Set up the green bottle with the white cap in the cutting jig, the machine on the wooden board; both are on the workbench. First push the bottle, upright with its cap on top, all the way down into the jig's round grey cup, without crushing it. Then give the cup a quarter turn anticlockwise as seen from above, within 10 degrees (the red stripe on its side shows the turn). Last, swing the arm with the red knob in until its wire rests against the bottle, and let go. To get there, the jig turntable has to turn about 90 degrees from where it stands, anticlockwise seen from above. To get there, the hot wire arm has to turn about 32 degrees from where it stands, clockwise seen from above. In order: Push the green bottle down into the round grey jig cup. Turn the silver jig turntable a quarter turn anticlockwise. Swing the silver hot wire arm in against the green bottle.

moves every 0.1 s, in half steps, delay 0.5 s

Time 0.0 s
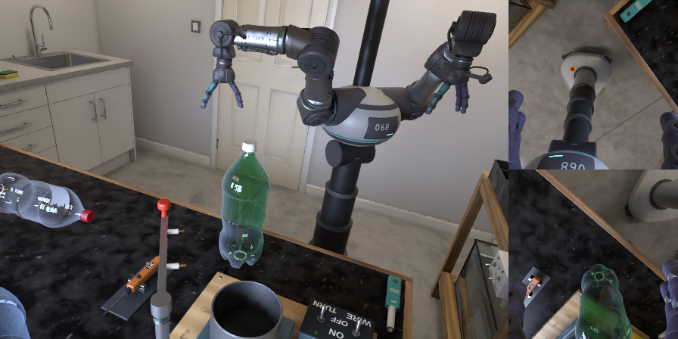C527 R485567470500600500593500536083t500450596i508549597m492549597e539528457 L612550439500600500407500464083t500550596i508451597m492451597e630531486

hold
R501498494495506497500t500504500i500496500m500496500
R504496481486516495500t500507500i500493500m500493500
R505496468477528489500t500510500i500490500m500490500
R507494459470536484500t500511500i500490500m500490500
R508492455469540481500t500509500i500489500m500489500
R508492453470540476500t500507500i500496500m500496500
R508492453471538474500t500505500i500496500m500496500e491492514
R508490455473538471500t500500501i500497500m500497500e493486522
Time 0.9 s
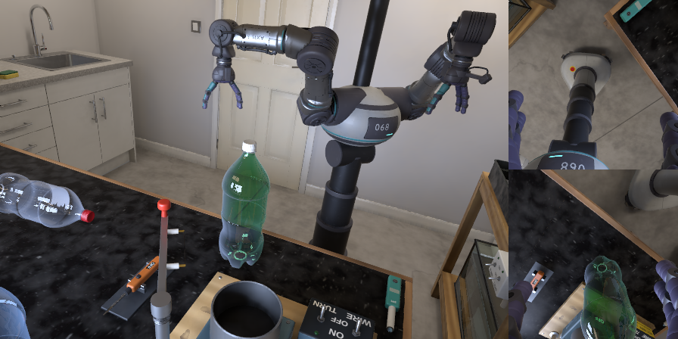C527 R486566466504599490597499525074t500457596i508542597m492542597e538527458 L612550439500600500407500464083t500550596i508451597m492451597e630531486

R508490457474540469500t500513500i500486499m500486499e493488516
R509490461478538466500t500497500i500499500m500499500
R508492463481538463500t500500499i500501500m500501500
R508492463483538461500i500505500m500505500
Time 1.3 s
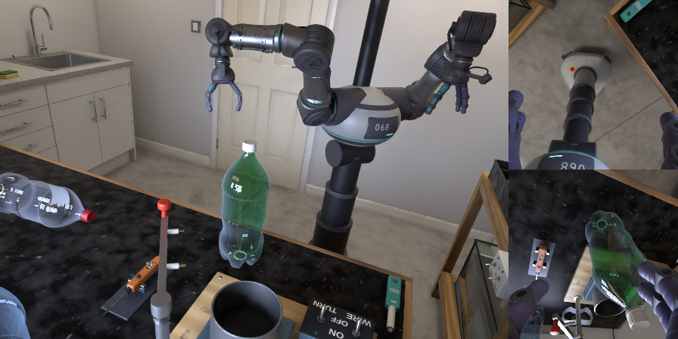C527 R487564455514593466599485498056t500466597i508534597m492534597e536526460 L612550439500600500407500464083t500550596i508451597m492451597e630531486

R509492467485536460500e494496510
R510492471489534460500e494490520
R508492473490534457500e495492515
R509494475492534457500e497496505
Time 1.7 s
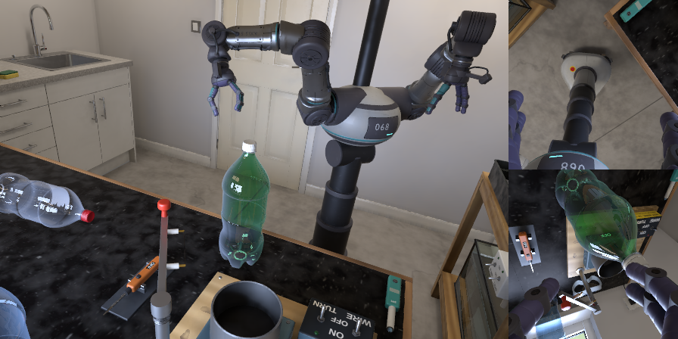C527 R490562445524579444585455473050t500468597i508530597m492530597e535525462 L612550439500600500407500464083t500550596i508451597m492451597e630531486

R507496478496534456500
R508494482498534455500
R509496486498532455500
R509496488498532455500
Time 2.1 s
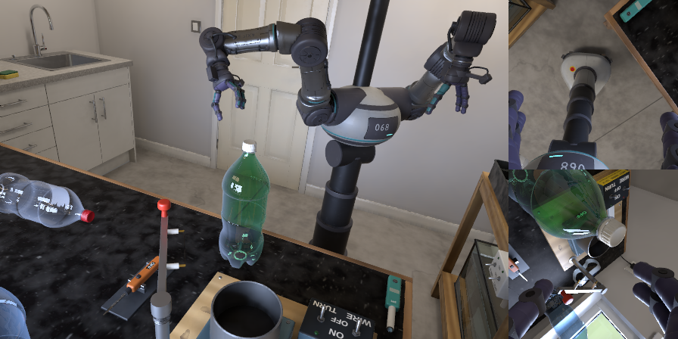C527 R491560438530566431558430459052t500468596i508531597m492531597e533524465 L612550439500600500407500464083t500550596i508451597m492451597e630531486

R508498490500532455500
R508498492499532453500
R507500494499530453500
R507500496502530454500
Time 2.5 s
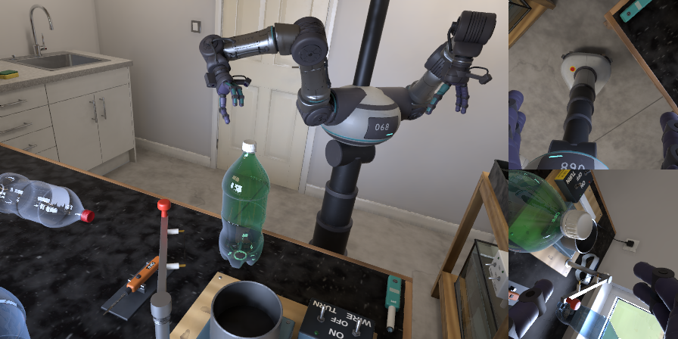C527 R493559435532555423525417451052t500468596i508531597m492531597e534523465 L612550439500600500407500464083t500550596i508451597m492451597e630531486

R508500498502530454500
R508500498501530452500
R508502500501528452500
R509502502501528452500
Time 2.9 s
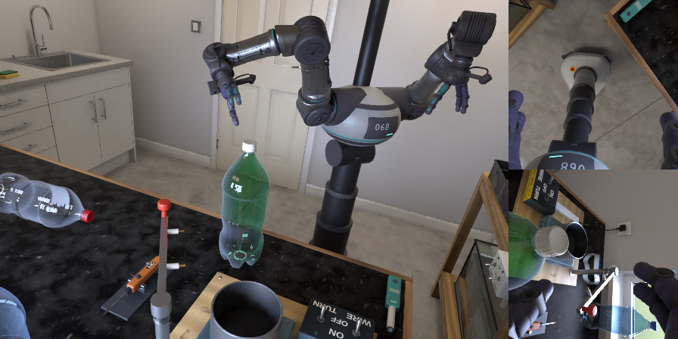C527 R495559433530544415483415450052t500468596i508531597m492531597e535523465 L612550439500600500407500464083t500550596i508451597m492451597e630531486

R509502502501528452500
R511502502501526451500e512498499
R511504502499526451500e513500495
R513504501499524451500e515498501
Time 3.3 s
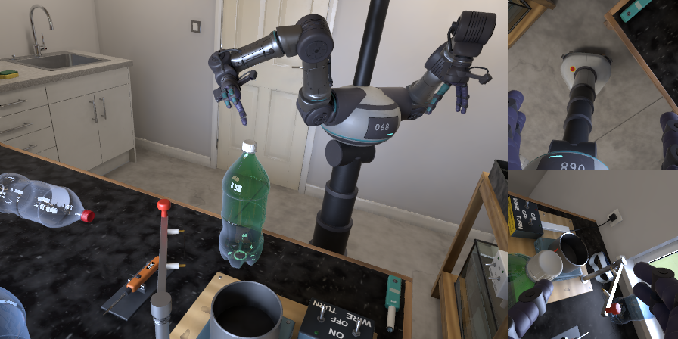C527 R496559432525536410445429457052t500468596i508531597m492531597e537522466 L612550439500600500407500464083t500550596i508451597m492451597e630531486

R515502501498522449500e514494507
R515500501498520449500
R514500499497516453500
R514500497497512462500
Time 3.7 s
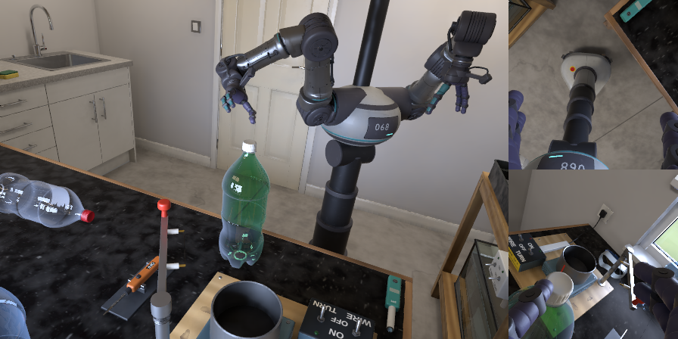C527 R498560432517528406416455471052t500468596i508531597m492531597e539521466 L612550439500600500407500464083t500550596i508451597m492451597e630531486

R510498498498506476500
R504498499500502490500
hold
hold
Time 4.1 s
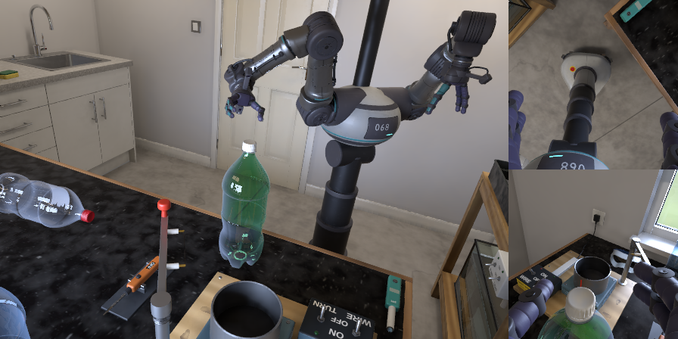C527 R502560432512521403401492486052t500468596i508531597m492531597e542520468 L612550439500600500407500464083t500550596i508451597m492451597e630531486

R501520498492502500500t500502500i500498500m500498500
R503544493483506498500t500504500
R503562485477510497500t500517498i500488499m500488499
R504568481475510498500t500502500i500498500m500498500
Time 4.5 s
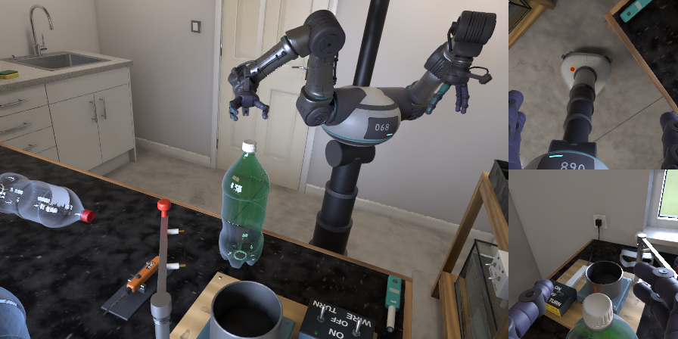C527 R502560432512519403401500488052t500468596i508531597m492531597e542519469 L612550439500600500407500464083t500550596i508451597m492451597e630531486

R502552481482506500500t500510498i500491499m500491499
R502530483492504500500t500494500i500503500m500503500
R502512491t500495500i500503500m500503500
R501504498500500500500
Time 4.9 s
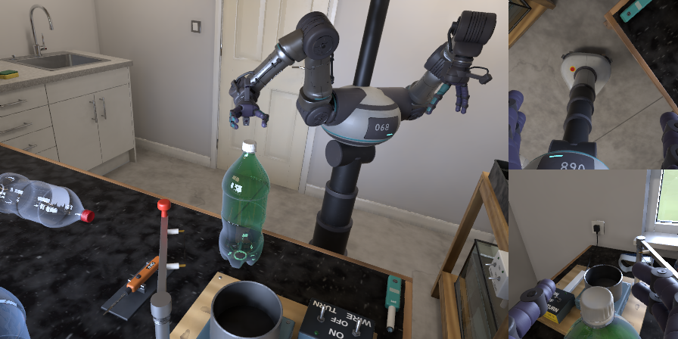C527 R503568430508509401400500492044t500473596i508528597m492528597e535522467 L612550439500600500407500464083t500550596i508451597m492451597e630531486

R500500500
hold
Rt500502500i500498500m500498500
Rt500506500i500494500m500494500
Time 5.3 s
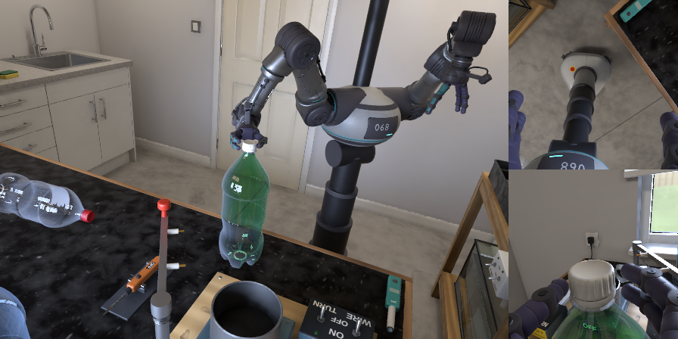C527 R503575426504500400400500496039t500475596i508525597m492525597e527526465 L612550439500600500407500464083t500550596i508451597m492451597e630531486

Rt500509500i500491500m500491500
Rt500508500i500492500m500492500
Rt500506499i500496499m500496499
Rt500501500i500499500m500499500
Rm500497500
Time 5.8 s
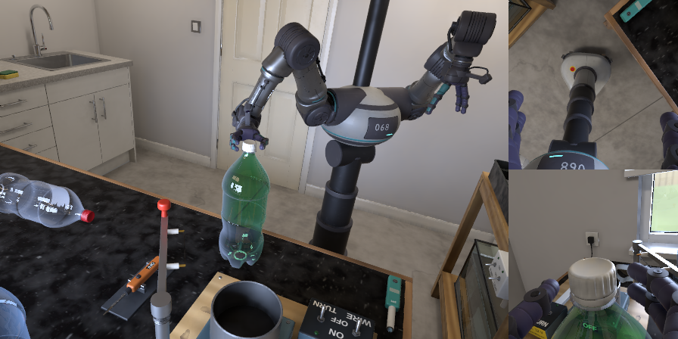C527 R503576426505500400400500495040t500474596i508526597m492526597e527526465 L612550439500600500407500464083t500550596i508451597m492451597e630531486

Rt500504499i500496499
Rt500512497i500490498m500492498
Rt500518493i500486496m500487496
R500496500t500518493i500486496
R500478498500508500500t500518493i500485495m500486495
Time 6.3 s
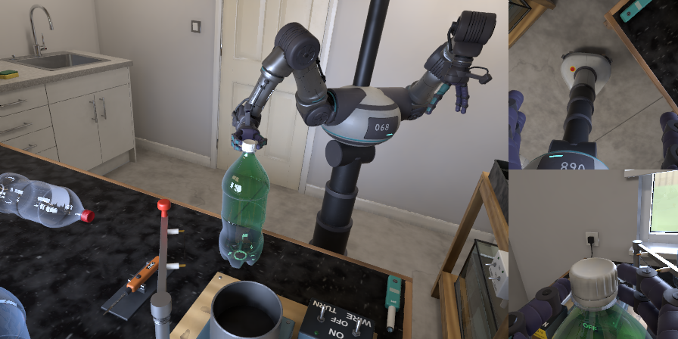C527 R503576426505500400400500495028t500480596i508520597m492518597e527526465 L612550439500600500407500464083t500550596i508451597m492451597e630531486

R500458492500520500500e553472508
R500444484500528500500e586472498
R500436473500534500500e603478501
R497436462500538500500e603484509
R496438456500538500500e595492511
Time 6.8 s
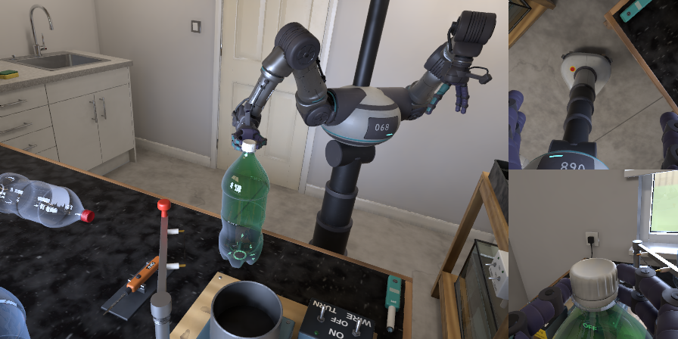C527 R503574426502500400400500498024t500483595i508519596m492517596e529525465 L612550439500600500407500464083t500550596i508451597m492451597e630531486

R494440448500538500500e588504506
R494442440498538500500e576514501
R496444431498538500500e560520492
R496444423500536500500e548528478
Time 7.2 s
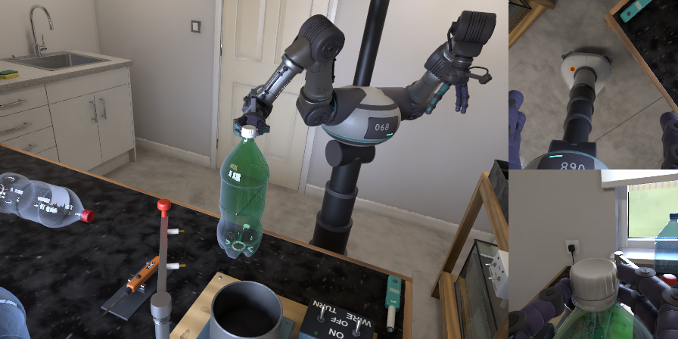C527 R502563422482500402402500518024t500483595i508519596m492517596e549520466 L612550439500600500407500464083t500550596i508451597m492451597e630531486

R497446415500534500500
R497450408500532500500
R498458404500526500500
R502464401500518500500
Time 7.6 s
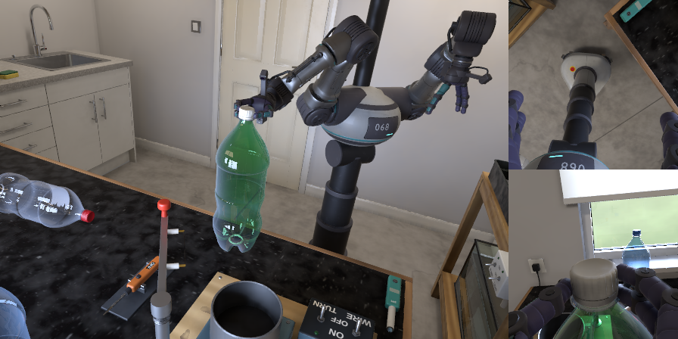C527 R501550410455500411411500545024t500483595i508519596m492517596e565522466 L612550439500600500407500464083t500550596i508451597m492451597e630531486

R507474398
R515484398500498500500
R523498406500488500500
R528510419500484500500
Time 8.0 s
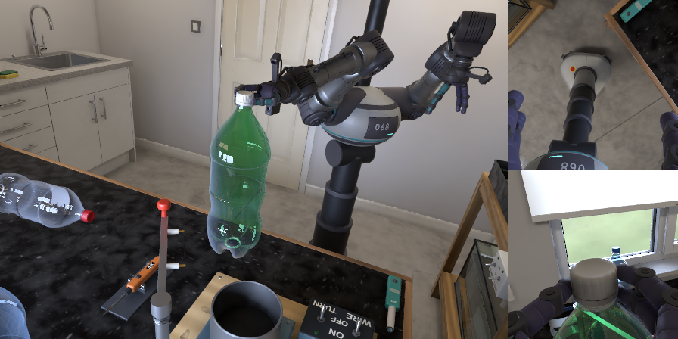C527 R500539391435500424424500565024t500483595i508519596m492517596e569531457 L612550439500600500407500464083t500550596i508451597m492451597e630531486

R527516440
R522516462
R514510482
hold
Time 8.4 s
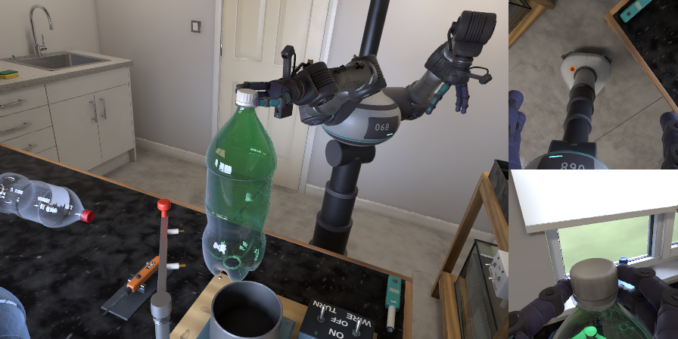C527 R502535369432500426426500568024t500483595i508519596m492517596e560542445 L612550439500600500407500464083t500550596i508451597m492451597e630531486

hold
hold
hold
hold
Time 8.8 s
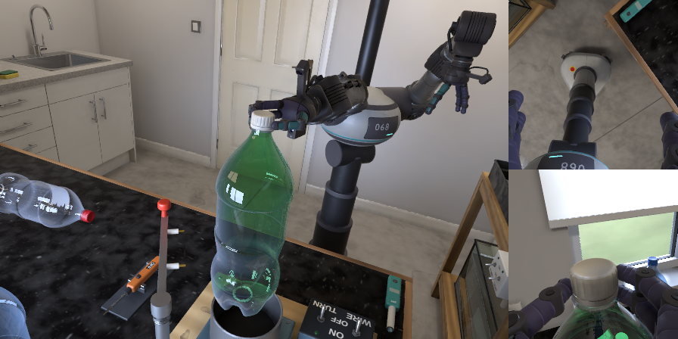C527 R507538357436501423423500564024t500483595i508519596m492517596e554549441 L612550439500600500407500464083t500550596i508451597m492451597e630531486

hold
R500498502
hold
hold
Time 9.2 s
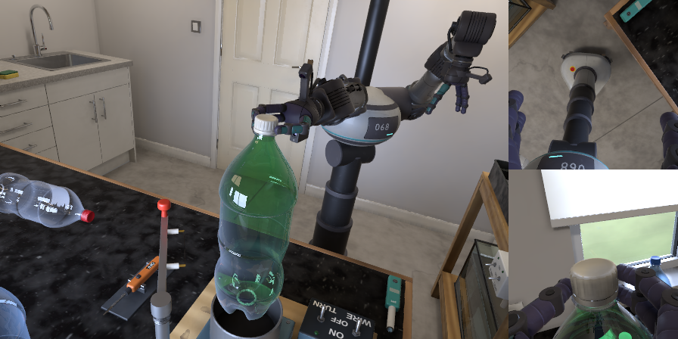C527 R507539357437500423423500563024t500483595i508519596m492517596e554549441 L612550439500600500407500464083t500550596i508451597m492451597e630531486

R502508500
R502520500
R500530500
R500536500
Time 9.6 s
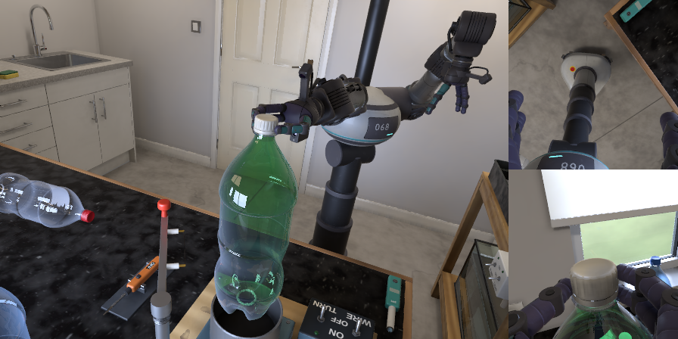C527 R507538357437500423423500563024t500483595i508519596m492517596e554549441 L612550439500600500407500464083t500550596i508451597m492451597e630531486

R500540500
R500538500
R500538500
R500538502500502500500
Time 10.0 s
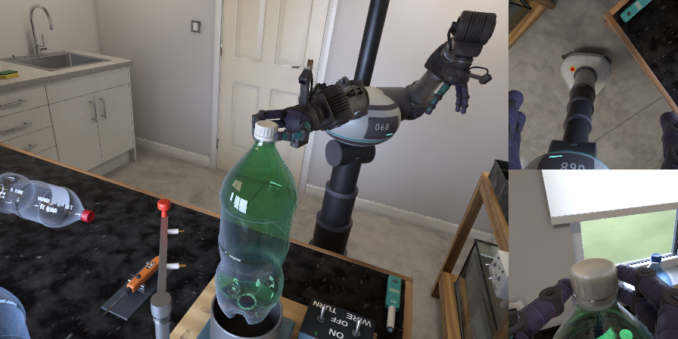C527 R507543357437500423423500563024t500483595i508519596m492517596e556551441 L612550439500600500407500464083t500550596i508451597m492451597e630531486

R500534502
R500528500
R500522500
R500514500
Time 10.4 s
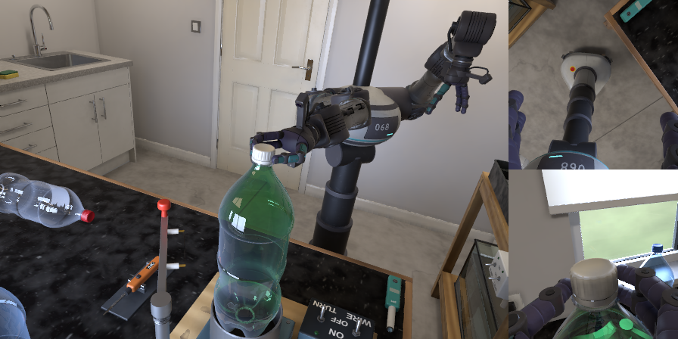C527 R507552357437500423423500563024t500483595i508519596m492517596e559556439 L612550439500600500407500464083t500550596i508451597m492451597e630531486

R500506502
hold
hold
R500504498
